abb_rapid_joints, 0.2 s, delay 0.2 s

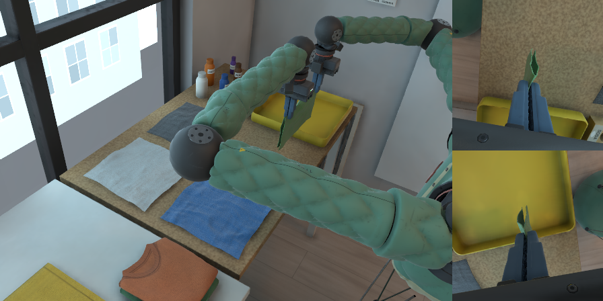R joints 100 68 -86 128 101 -98 -28, 587 -325 958, 0 0 -100, -100 3 0, 2. L joints 98 19 -85 113 100 -94 3, 594 -116 959, -1 0 -100, 100 -3 -1, 2. Torso joints 503. Base. Camera 225 941 1661, 38 -69 -62, -85 -52 6
T_ROB_R: MoveAbsJ [100.1,68.4,-86.4,127.6,100.6,-97.7,-28.4], vmax, fine, tool0;
T_ROB_R: g_MoveTo 2.3;
T_ROB_L: MoveAbsJ [98.0,19.3,-84.7,113.0,99.9,-94.2,2.6], vmax, fine, tool0;
T_ROB_L: g_MoveTo 2.1;
Set_torso [503.1];
Set_base [0.0,0.0,0.0];

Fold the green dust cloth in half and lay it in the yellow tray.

T_ROB_R: MoveAbsJ [99.6,72.8,-85.6,128.2,100.3,-98.9,-32.4], vmax, fine, tool0;
T_ROB_R: g_MoveTo 0.0;
T_ROB_L: MoveAbsJ [97.9,15.1,-84.6,111.4,99.7,-94.0,5.3], vmax, fine, tool0;
T_ROB_L: g_MoveTo 0.9;
Set_base [0.1,0.0,0.0];
